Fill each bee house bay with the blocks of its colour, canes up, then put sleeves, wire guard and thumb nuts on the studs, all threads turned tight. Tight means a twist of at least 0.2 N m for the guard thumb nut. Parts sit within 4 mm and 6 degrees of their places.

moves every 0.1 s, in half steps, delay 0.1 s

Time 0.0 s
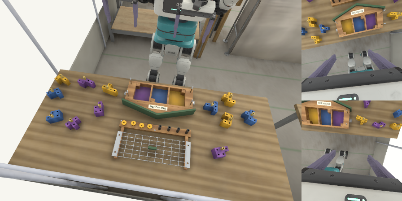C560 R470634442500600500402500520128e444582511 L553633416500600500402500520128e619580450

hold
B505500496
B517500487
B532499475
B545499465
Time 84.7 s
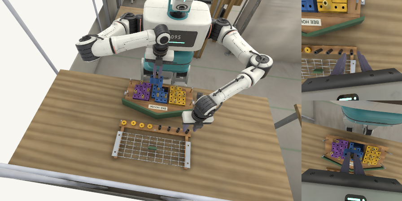C560 R521677392499600500599501489013e451619376 L559702325500600500600500503044e620627368

R535554512
R514558504
R504546501
R502528500
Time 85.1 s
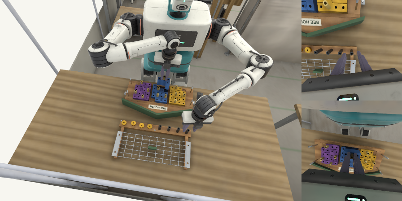C560 R528688395500600500599500486013e456624373 L559702325500600500600500503044e620627368

R500512500
hold
hold
hold
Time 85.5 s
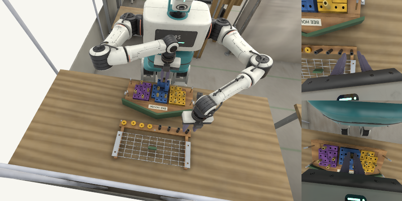C560 R528691395500600500599500486013e456625373 L559702325500600500600500503044e620627368

R500500498500502500500 L500508500500500500488
R500504498 L500516500
R500508500 L500524502
R500512500 L500526502
R500518500 L500524500
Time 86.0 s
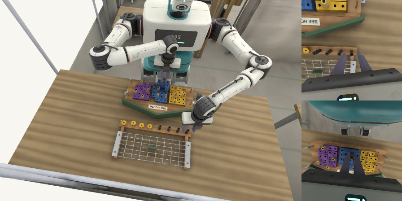C560 R528692394500600500599500485013e456626373 L559706325500600500600500503032e620629367

R498520500 L500520498
R498518498
R500514500e498502500
R500508500e500498500 Le500492502
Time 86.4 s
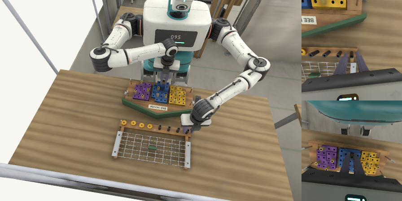C560 R528696394500600500599500485013e456628373 L559709325500600500600500503032e620631367

hold
hold
hold
R500510500 L500500500502502500468
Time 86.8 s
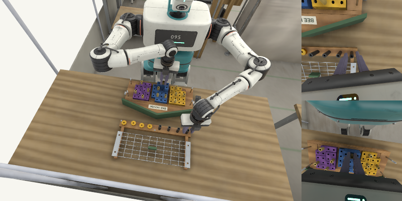C560 R528697394500600500599500485013e456627373 L559709325500600500600500503032e620629367

R500522500
R500526500 L500500500500500500500
R500524500
R500520502
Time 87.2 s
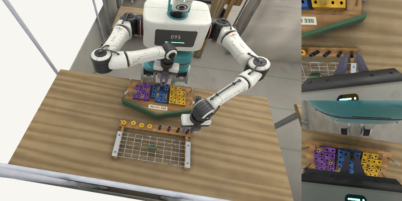C560 R528701394500600500599500485013e456630372 L559709325500600500600500503015e619630367

R502514500
R500510500
R500506500
hold
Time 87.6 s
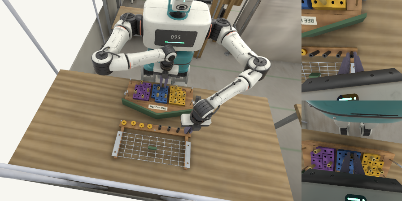C560 R528704394500600500599500485013e456632372 L559709325500600500600500503015e620630367

R500502500
hold
hold
R500502500500500500510
R500502500500500500508
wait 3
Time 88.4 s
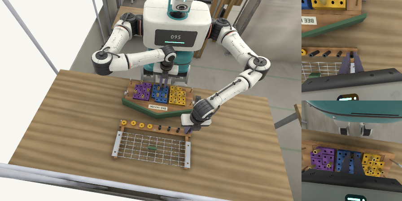C560 R528704394500600500599500485021e456632372 L559709325500600500600500503015e620630367

hold
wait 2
R500492500 L500492500
R500480500 L500480502
R498462498 L501462506
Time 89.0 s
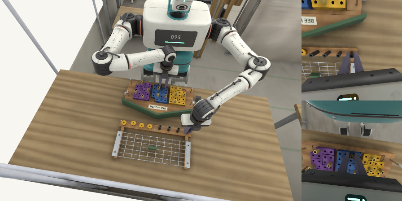C560 R528703394500600500599500485021e456631372 L559708325500600500600500503015e620629367

R492450497500498500525 L504446515
R476440488500494500500 L506436535
R457438479500490500500 L511434558e535458520
R432442469500484500500 L515432583e546456528
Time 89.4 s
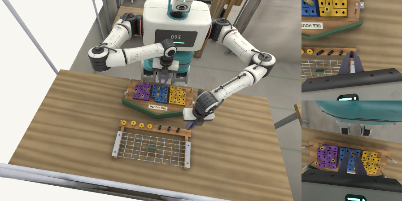C560 R524692392500600500599500489021e449625375 L560696330500600499600500503015e625622370

R413452460502478500500 L520436602e553462533
R400468453502476502500 L522446615e553470535
R395484451500474502500 L522460617e549472536
R393494450500474502500 L523478619e543480533
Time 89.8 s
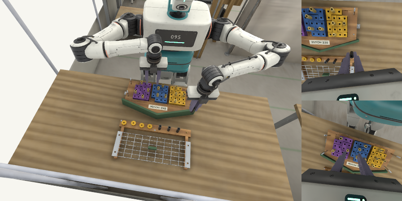C560 R505683383500600500600500505046e427626389 L564683353500600499600500503015e637614378

R395498451500474502500 L521490619e540486531
R404502454500476502500 L521498611e532490527
R417504460498478502500 L518502600e525492522
R438512470498484502500 L516512579e518498515
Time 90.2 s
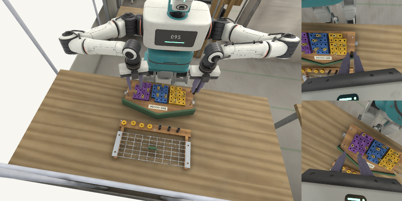C560 R483682373500600500597499523046e414631403 L569681377500600499600500503015e644611385

R461520479500490502500 L511520555
R482524489 L505522529
R495520495 L500520512
R500512500 L499512504
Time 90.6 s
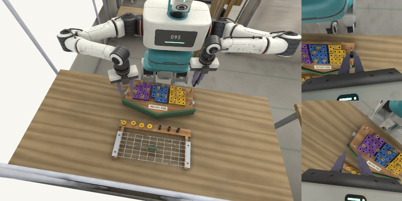C560 R476686370500600500595500530046e412633406 L571685387500600500600500503015e646613385

L500504500
hold
hold
R511500492502502500500 L498504500
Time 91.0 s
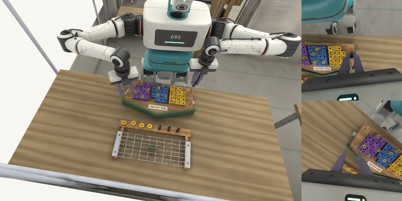C560 R476687370500600500596500530046e412634406 L571686387500600500600500503015e646613385

R526500480504504501500 L498510500
R547500459508508501500 L500518500
R566500442510512502500 L502526500
R584500429512514504500 L502536498
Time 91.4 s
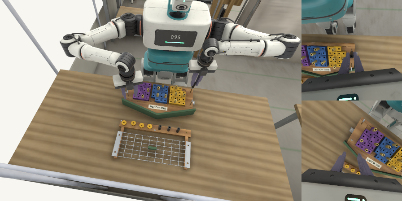C560 R485687361499600506597500524046e421633393 L571690387500600500600500503015e645615384

R594500420514516504500e608488408 L500544500
R599500417516516503500e618478420 L500548500
R599504417514516500500e626472433 L500546500
R594516420512516500500 L500534500
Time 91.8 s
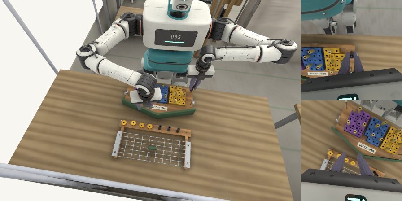C560 R506688344498598519599500512046e447629376 L571700387500600500600500503015e644620382

R587532427510514502500 L500520500
R566552444508510501500 L500512500
R545560461504508499500 L500506500
R522550477 L500502500
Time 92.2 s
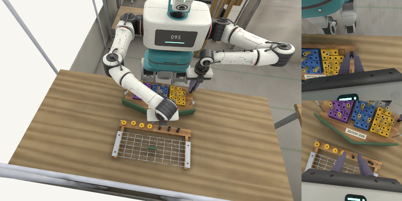C560 R521697332499596527600500504046e471634369 L571703387500600500600500503015e644622381

R508532491
R501514496
hold
R500500500
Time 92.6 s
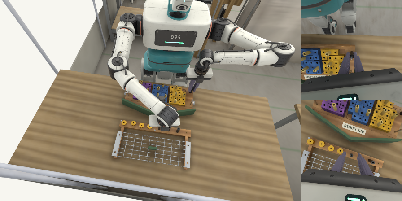C560 R522701331499597526600500503046e472636369 L571703387500600500600500503015e644622381

hold
R500502500500500500486 L500500500500500500513
R498508500
R500516500
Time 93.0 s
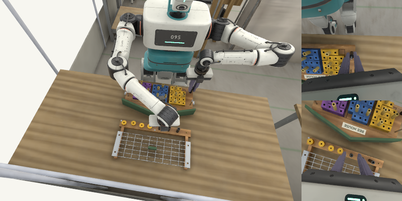C560 R522702331499597526600500503044e472636369 L571703387500600500600500503015e644622381

R500522500
R500526500
R500524500
R498518500
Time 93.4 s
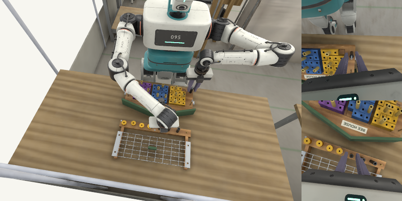C560 R522707331499597526600500503032e472639369 L571703387500600500600500503028e644622381

R500510500
hold
hold
R500500500500500500468
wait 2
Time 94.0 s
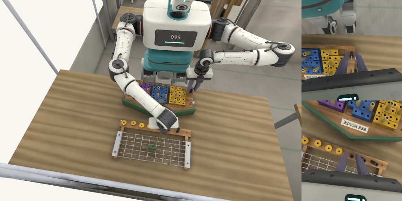C560 R522708331499597526600500503032e472639369 L571703387500600500600500503028e644622381

hold
hold
hold
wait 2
R500490500 L500492500
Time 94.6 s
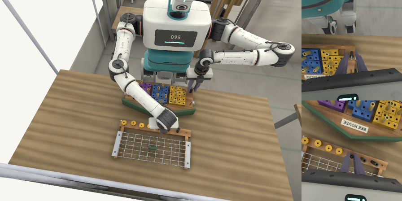C560 R522708331499597526600500503015e472639369 L571703387500600500600500503028e644622381

R500476500 L500482500
R495456507 L497466493e499476506
R489440518 L494452485500500500516e497468508
R476432539 L485446465
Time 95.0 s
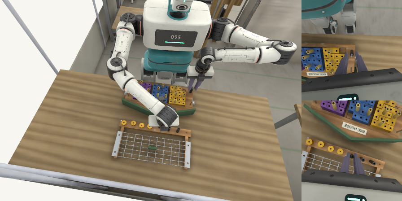C560 R521702332499597525600500503015e470637369 L570697386500600500600500503028e645619382

R464428561 L477452444
R448430583e406460527 L467466418
R437434601e398450540 L460480398
R433450611e399462549 L457492390
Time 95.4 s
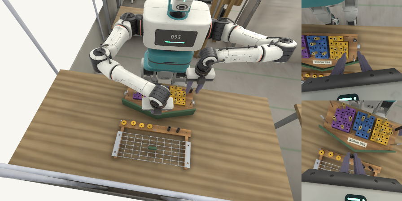C560 R512686346499597524600500503015e455629373 L565688372500600500600500503044e640615380

R433468613e404482553 L455500387
R433486611e412496557 L455506387
R433496611e417502562 L457512388
R433498611 L458526394
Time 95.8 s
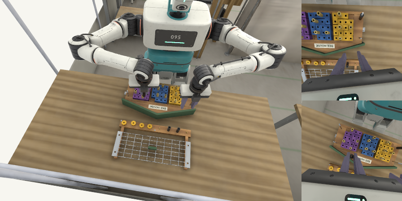C560 R496680373500597524600500503015e428623388 L554688345500600501600500503044e624617371

R434500609 L461540403
R439502604 L470554422
R445502592 L481558444e458530485
R458508570 L489546470
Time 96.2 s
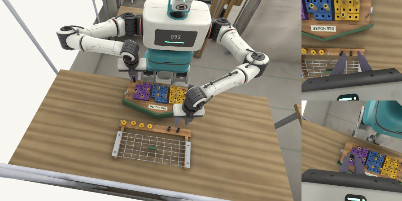C560 R482681395500597525600500503015e413626405 L547698328500600501600500503044e611625366

R474516546 L496528487
R488522524 L501514496
R495520507
R498512500
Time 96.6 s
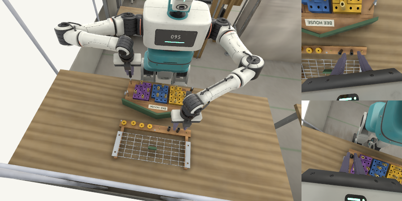C560 R479685401499597526600500503015e409628411 L547702326500600500600500503044e610626366

hold
hold
hold
R500504500 L498508502500500500488
R500510500 L498516502
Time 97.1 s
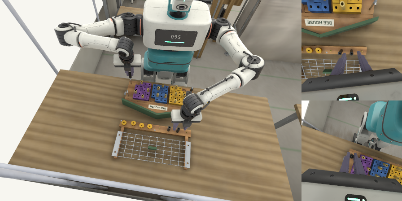C560 R479685401499597526600500503015e409629411 L547703326500600500600500503044e610627366

R500518500 L498524502
R500526498 L500528500
R500536500 L502524500
R500544500 L500518500500498500468
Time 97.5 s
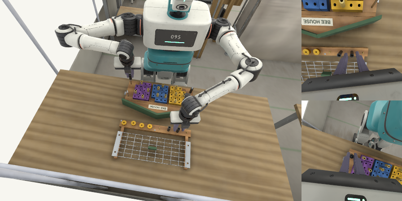C560 R479691401499597526600500503015e409631411 L546708327500600500600500503032e610629365

R500548500 L500510500
R500544500 L500504500500500500500
R500534500
R500522500e500502500
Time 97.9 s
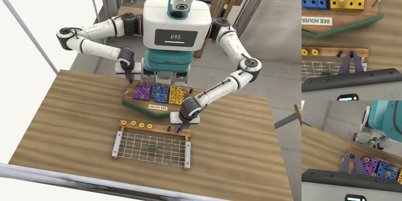C560 R479700401499597526600500503015e409634411 L546709327500600500600500503015e610630365

R500512500
R500506498
hold
hold
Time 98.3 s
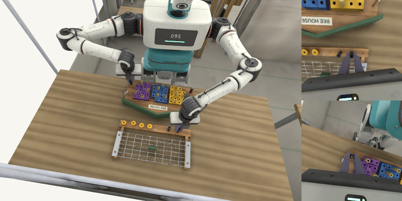C560 R479702401499597526600500503015e409635411 L546709327500600500600500503015e610629365

R500502500500500500513 L500490500
L502472502
L505440509
L511414522
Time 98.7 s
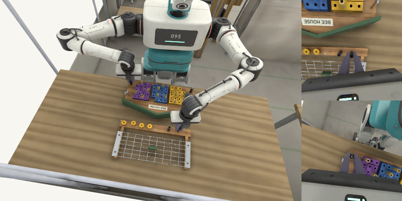C560 R479702401499597526600500503015e409635411 L547705327500600500600500503015e610628365

L525404545e542444519
L537408569e560440528
L550430591
L556454602
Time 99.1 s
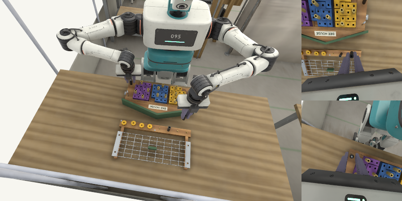C560 R479702401499597526600500503028e409635411 L553685338500600499600500503015e619617369

L556480602
L553496596e567492537
L542510578
L530520555
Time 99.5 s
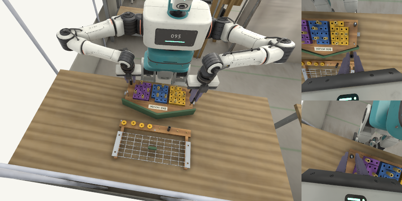C560 R479702401499597526600500503028e409635411 L565681361500600499600500503015e639613379

L516524529
L504520511
L501512504
hold
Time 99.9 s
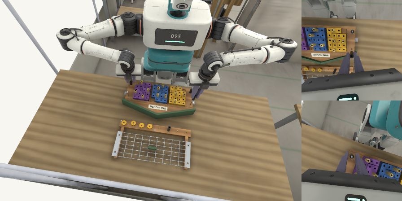C560 R479702401499597526600500503028e409635411 L567685365500600500600500503015e641615380

hold
hold
L500504500
L500510500
L500518500
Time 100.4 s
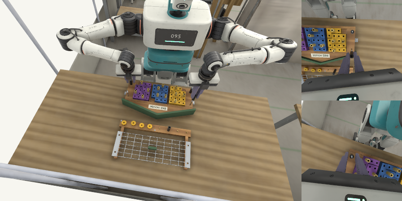C560 R479702401499597526600500503028e409635411 L567686365500600500600500503015e641616380

L500526500
L500538500
L500546500
L500548500e495518493
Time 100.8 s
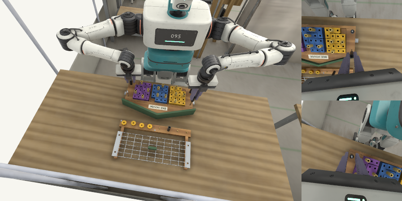C560 R479702401499597526600500503028e409635411 L567693365500600500600500503015e641620379

L500544500e497512495
R500500500 L500534500
L500522500
L500512500
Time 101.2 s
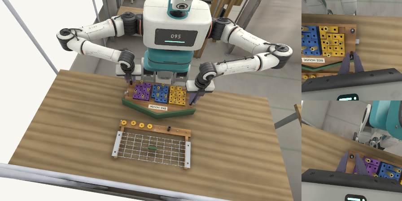C560 R479702401499597526600500503028e409635411 L567701365500600500600500503015e641623378

L500506500
hold
hold
L500502500500500500513
hold
